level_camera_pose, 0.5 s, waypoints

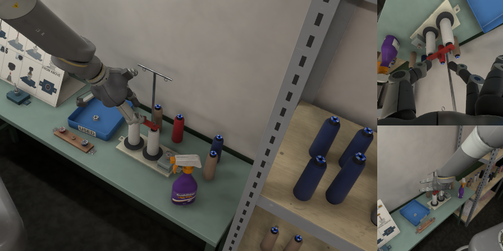R -72 756 810, 51 82 25, -30 -11 95, 39, tips 0 -32 176, 30 125 157, 0 30 178, -30 125 157. Camera 1642, 7 70 71, 99 -10 0
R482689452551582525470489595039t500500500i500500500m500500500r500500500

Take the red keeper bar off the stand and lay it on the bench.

R486697454551582526470489595015t500509499i500499501m500488498r500498501
